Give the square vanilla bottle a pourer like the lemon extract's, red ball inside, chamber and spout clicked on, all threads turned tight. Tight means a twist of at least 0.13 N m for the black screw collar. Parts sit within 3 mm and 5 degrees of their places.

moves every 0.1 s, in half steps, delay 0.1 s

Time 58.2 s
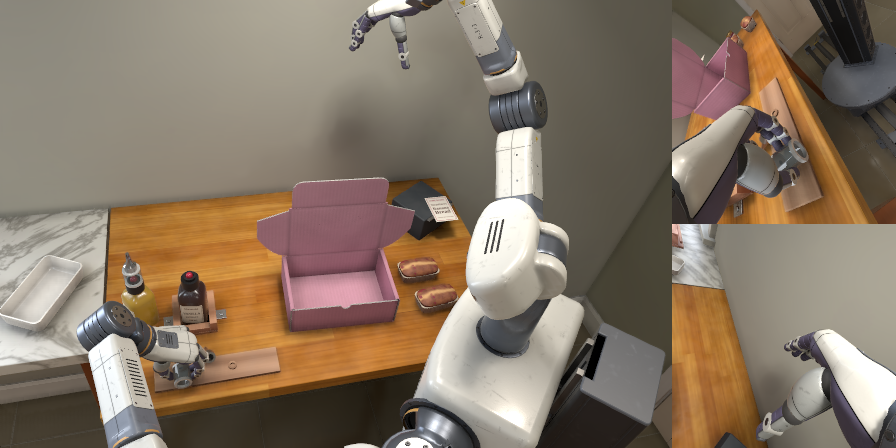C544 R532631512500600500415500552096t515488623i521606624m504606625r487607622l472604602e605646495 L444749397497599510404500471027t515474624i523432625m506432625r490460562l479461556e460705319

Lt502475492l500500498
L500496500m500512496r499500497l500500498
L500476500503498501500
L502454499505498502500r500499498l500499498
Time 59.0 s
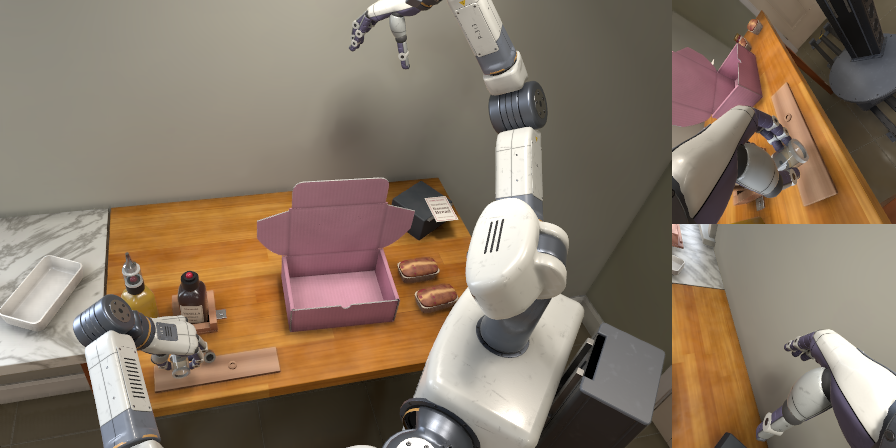C544 R532631512500600500415500552096t515488623i521606624m504606625r487607622l472604602e605646495 L445738397492598519405498469027t515474624i524432625m506432625r491459557l479459552e460701313

L504440494538496517500
L502442495536496517500i499513497r500498499
L502444495535498515500
L501444497537498515500
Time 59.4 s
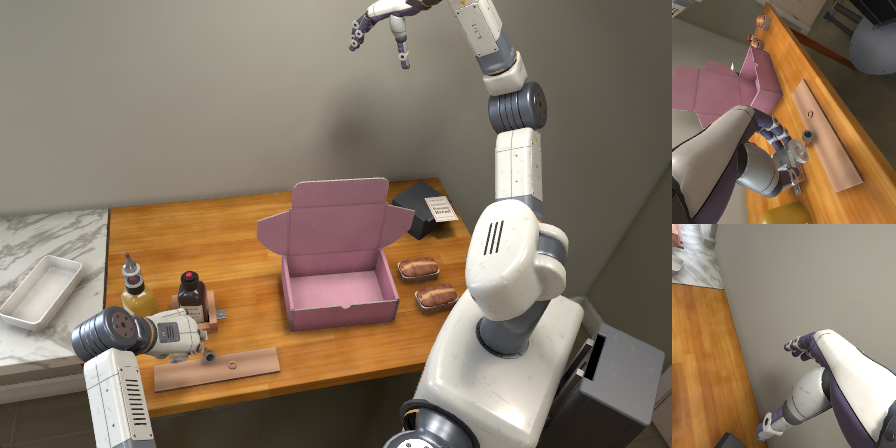C544 R532631512500600500415500552096t515488623i521606624m504606625r487607622l472604602e604646495 L445726397481588543406496466027t515474624i524432625m506432625r490458556l478458551e463700301

L503448501537496515500
L502454506537496515500e519498457
L501462516538496517500e517502464
L502468525538498517500
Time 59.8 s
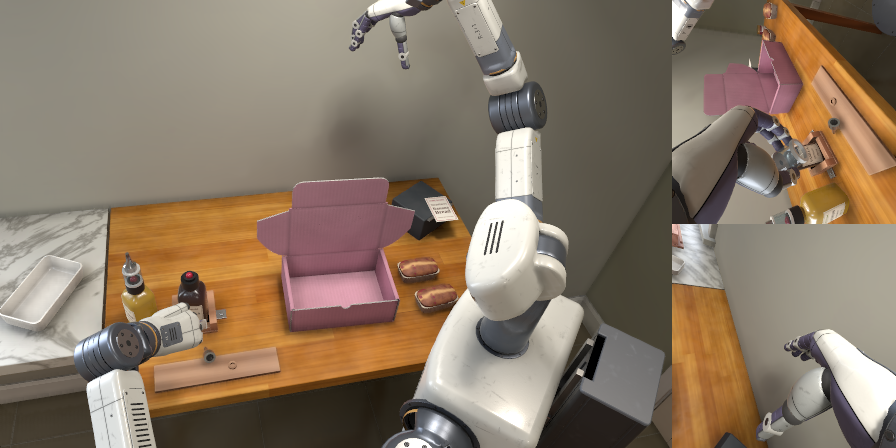C544 R532631512500600500415500552096t515488623i521606624m504606625r487607622l472604602e605646495 L445715398471572562407495463027t515474624i524432626m506432625r490457556l478458551e467701291

L502478535538498517500
L500484542538496517500
L501494551537496515500
L503500556537496515500
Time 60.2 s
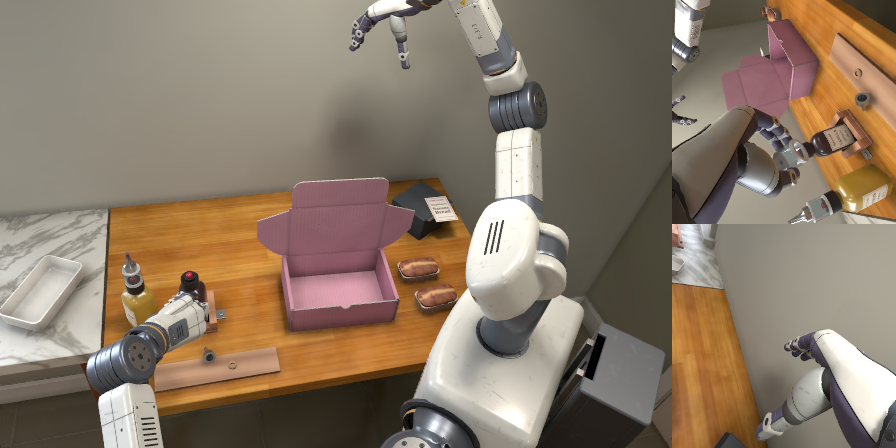C544 R532631512500600500415500552096t515488623i521606624m504606625r487607622l472604602e605646495 L445709405462550578409494459027t515474624i524432626m506432625r490457556l478458551e469704288

L502506561538496517500
L501508563538496517500
L499506564536498517500
L499506564535498515500
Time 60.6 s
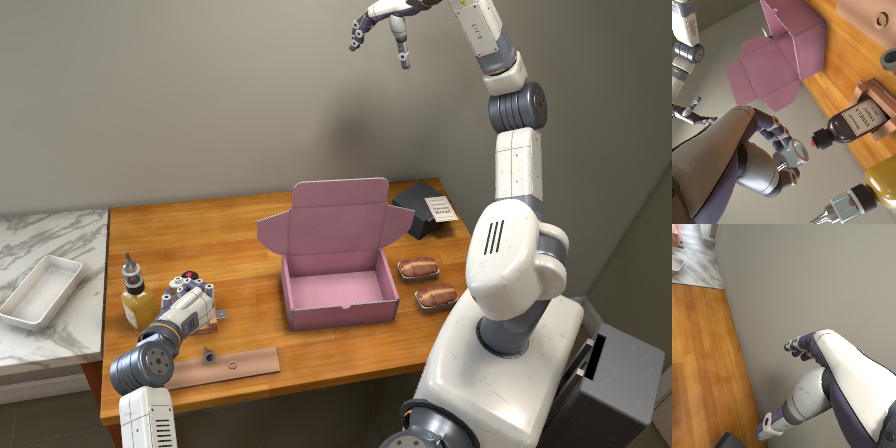C544 R532631512500600500415500552096t515488623i521606624m504606625r487607622l472604602e605646495 L445708415456528585410495456027t515474624i524432626m506432625r490457556l478458551e469713292

L500506559533496516500e505562545
L501506552530496513500e509560545
L501508544525496510500e513558542
L500514536520498508500e516556539
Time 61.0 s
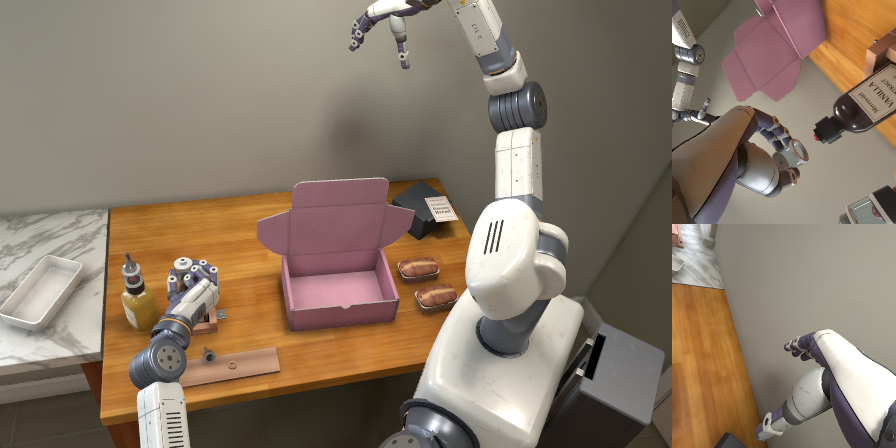C544 R532631512500600500415500552096t515488623i521606624m504606625r487607622l472604602e605646495 L444708429453500588412496453027t515474624i524432626m506432625r490457556l478458551e470725301

L500520523513500506500e516546528
L500524513508500504500e514534516
L501518504e508518506
hold
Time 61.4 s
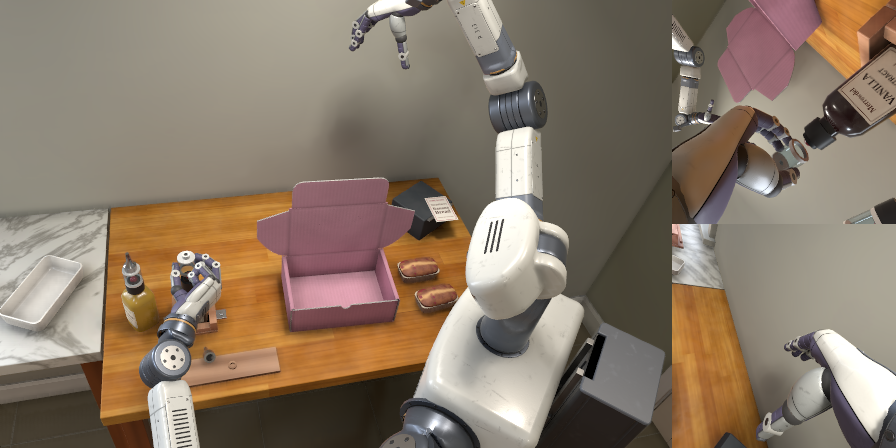C544 R532631512500600500415500552096t515488623i521606624m504606625r487607622l472604602e605646495 L444711434452489587412498452027t515474624i524432626m506432625r490457556l478458551e473734307

hold
hold
hold
L500504500501500497500
L502508499502500495500
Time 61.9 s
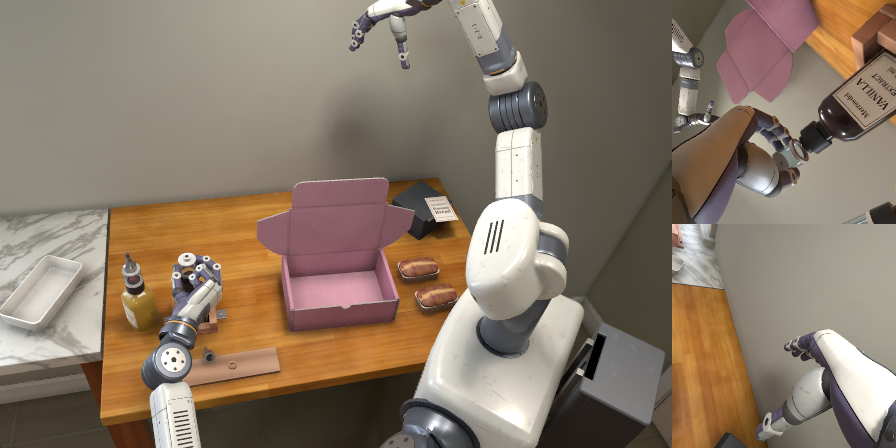C544 R532631512500600500415500552096t515488623i521606624m504606625r487607622l472604602e605646495 L444712434452489587413498452027t515474624i524432626m506432625r490457556l478458551e473735307

L503512501e513522506
L501512502e513522508
L500514500e511518507
L500512500
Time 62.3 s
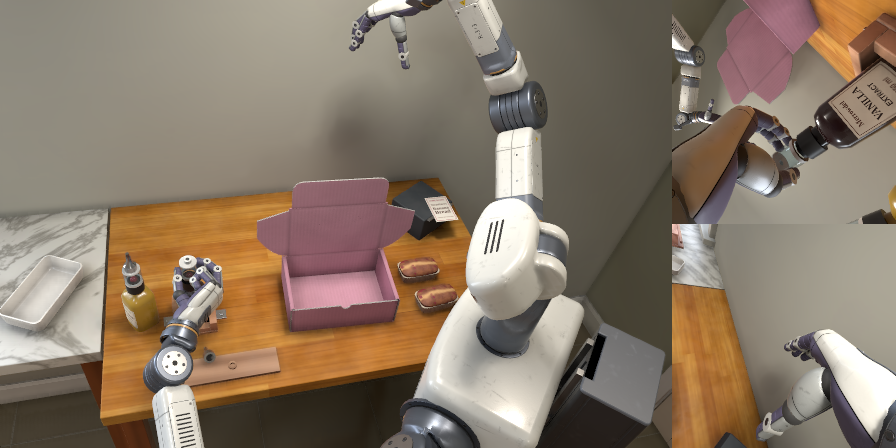C544 R532631512500600500415500552096t515488623i521606624m504606625r487607622l472604602e605646495 L445715434452489587412500452027t515474624i524432626m506432625r490457556l478458551e475738308

L500514500t504475492i497513496m500513495
L500510500
L500506500
hold
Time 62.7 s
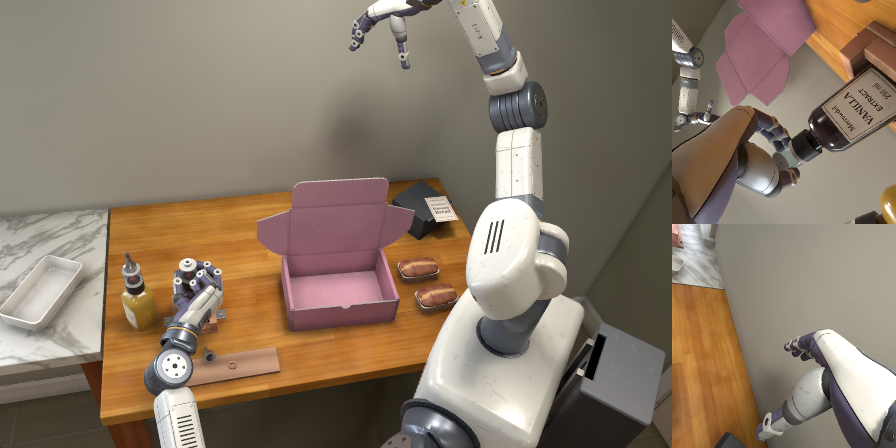C544 R532631512500600500415500552096t515488623i521606624m504606625r487607622l472604602e605646495 L445716434452489587413500452027t515475624i523432625m507432625r490457556l478458551e477740308

L500500500
hold
hold
hold
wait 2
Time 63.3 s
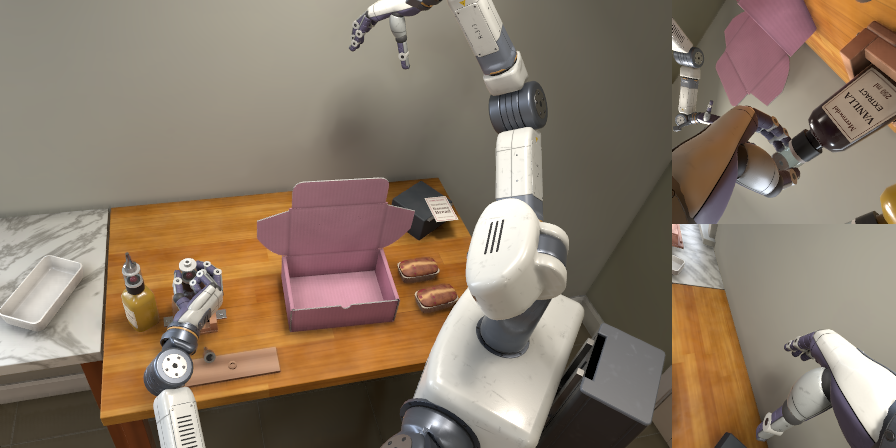C544 R532631512500600500415500552096t515488623i521606624m504606625r487607622l472604602e605646495 L445716434452489587413500452027t515475624i523433625m507433625r490457556l478458551e476740308

L500504500502500495500t503472491i499514496m499513495
L500508500506500492500t504470489i499515495m499514494
L500512500505500490500m499515494
L500516500505500490500e518526509
L500518500504500488500e521530512
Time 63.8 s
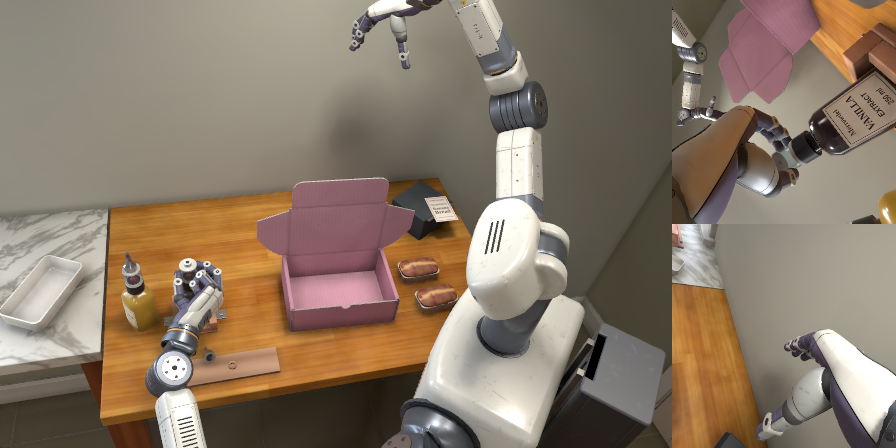C544 R533631512500600500415500552096t515488623i521606624m504606625r487607622l472604602e605646495 L445717434451489587413505452027t513474624i523433625m507432625r490457556l478458551e478742309

L500520500504500488500e524532513
L500518500t509469489
hold
hold
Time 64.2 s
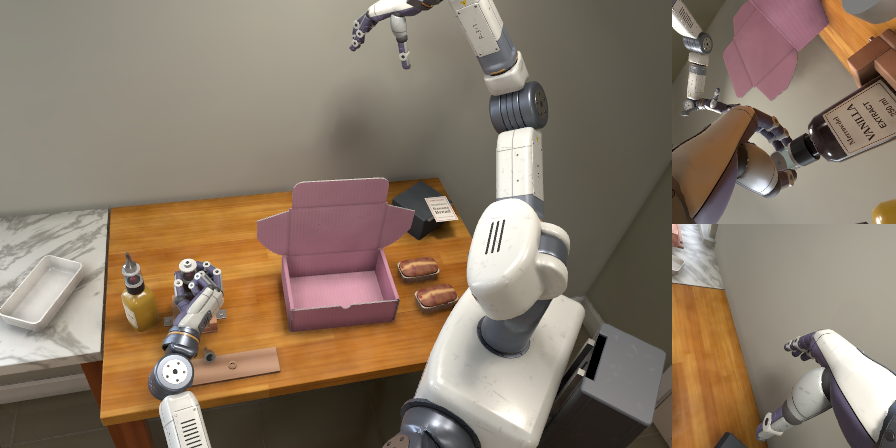C544 R533631512500600500415500552096t515488623i521606624m504606625r487607622l472604602e605646495 L445718434451488586413512452026t510474624i523434625m507432625r490457556l478458551e481747311

L500508500495500504500t512469489m499516493
L500500500491500510500
L500494500490500514500
L500490500492500513500
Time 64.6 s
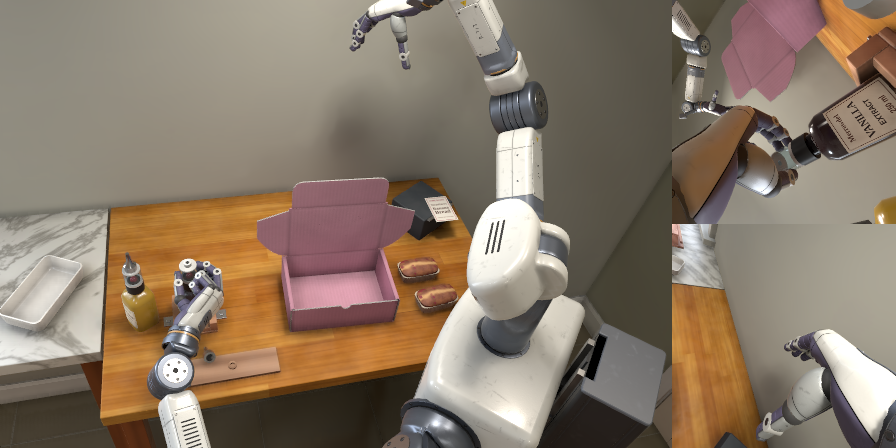C544 R533631512500600500415500552096t515488623i521606624m504606625r487607622l472604602e605646495 L445717434451489586413508452027t513475624i523434625m506432625r490457556l478458551e480745311

L500492500494500508500
hold
L500494500
hold
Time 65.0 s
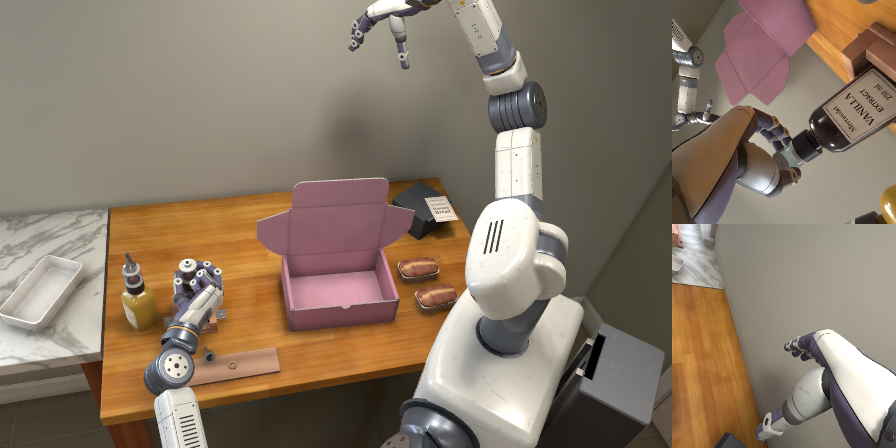C544 R532631512500600500415500552096t515488623i521606624m504606625r487607622l472604602e605646495 L445716434451490587413500451027t517475624i524433625m506433625r490457556l478458551e478742309

hold
L500500500500500500500
hold
Lt504469488m499514494
hold
L500500500500500500500
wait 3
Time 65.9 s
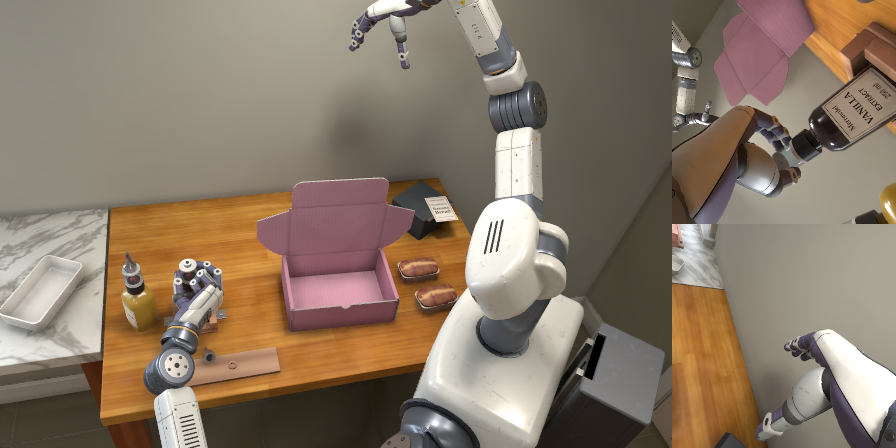C544 R532631512500600500415500552096t515488623i521606624m504606625r487607622l472604602e605646495 L445716434451490587413499451027t516475624i524432625m506433625r490457556l478458551e477742309

Lt503478493i498511497m499510496
Lt501493499i500503499m500503499
Lt500501500i500499500m500499500
Lt500503500i500497500m500497500
Lt500506500i500495500m500495500
Lt499510500i500489500m500490500r500501502l500501501
Lt499507500i500493500m500493500r500502506l501502505
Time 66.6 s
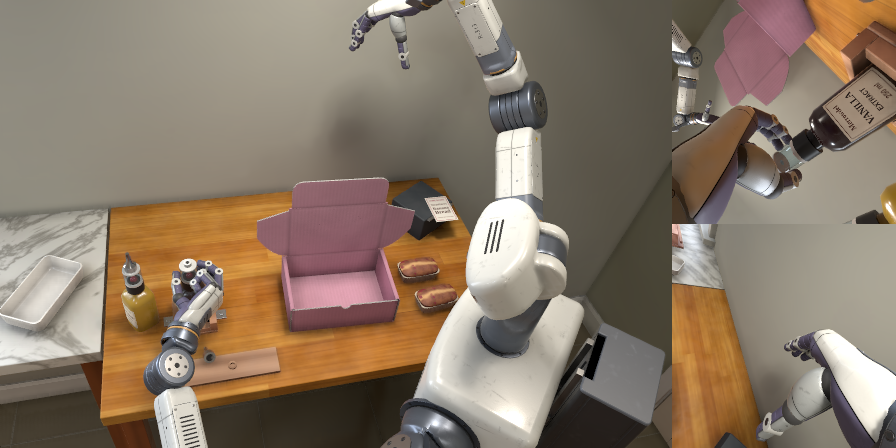C544 R532631512500600500415500552096t515488623i521606624m504606625r487607622l472604602e605646495 L445716434451490587413499451036t516480624i524428625m506428625r490457556l478458551e478742309

Lt499503500i500497500r500502504l500502504
L502500495r500502507
L514498478502502499500r500501505l500500502
L522494460t500499500
